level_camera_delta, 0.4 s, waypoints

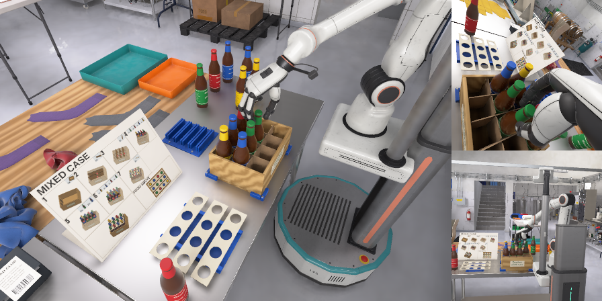R 124 642 806, -2 100 -2, -96 -3 -28, 35, tips 21 39 176, 34 94 178, 9 96 178, -14 59 84, -31 57 76. Base. Camera 859, 0 71 70, 100 0 0

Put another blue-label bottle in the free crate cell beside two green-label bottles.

R499473500500500500505t500497500i500503500m500501500r500499508l500499505 B500500500
